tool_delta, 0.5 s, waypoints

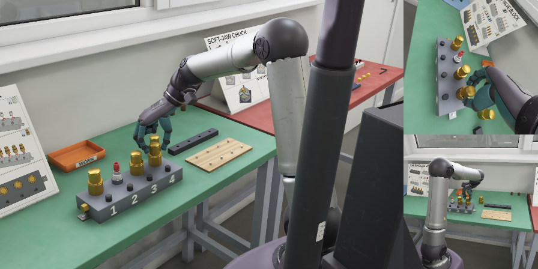R -116 548 1024, 2 100 1, -98 2 -20, 32, tips 15 23 125, 23 70 125, 6 70 125, -10 40 66, -21 40 59. Base. Camera 644, 1 44 90, 100 -2 0

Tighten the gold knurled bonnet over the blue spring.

R498500499498500376501t499499500i500500500m500500500r500500499l500500500 B500500499
